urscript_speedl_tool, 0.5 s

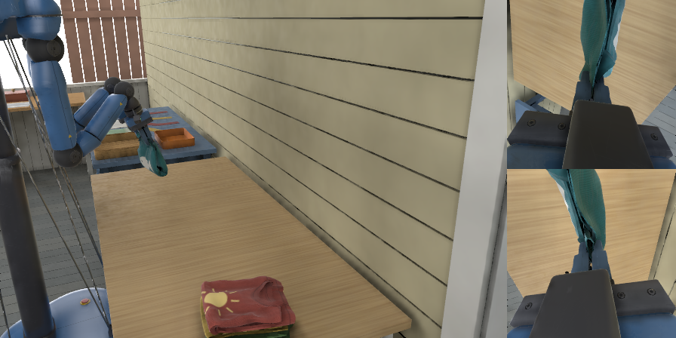R -438 478 1767, 28 94 21, 83 -34 45, 8. L -504 477 1886, 36 93 7, -81 35 -46, 8. Base. Camera 753, -1 33 95, 100 3 0

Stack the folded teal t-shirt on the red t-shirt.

speedl(in_tool([0.000, 0.000, 0.000, 0.00, 0.00, 0.00]), a=5) # right
rq_move(241) # right
speedl(in_tool([0.000, 0.000, 0.000, 0.00, 0.00, 0.00]), a=5) # left
rq_move(242) # left
set_base([-0.003, -0.105, -0.078])
